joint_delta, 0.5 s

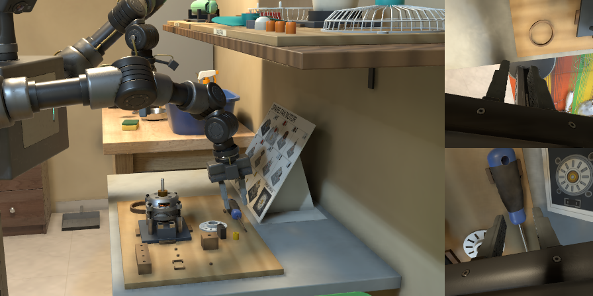R joints 100 -18 -125 49 -59 23 -124, 633 65 60, 16 5 -99, 93 32 17, 38. L joints 136 31 -101 135 -70 37 16, 360 184 281, 0 0 -100, -2 -100 0, 27. Torso joints 682. Base. Camera 822 -1457 558, -14 96 -22, 99 14 -1

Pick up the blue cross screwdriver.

R469497488487519485501500 L500500500500500500500500 B500500500
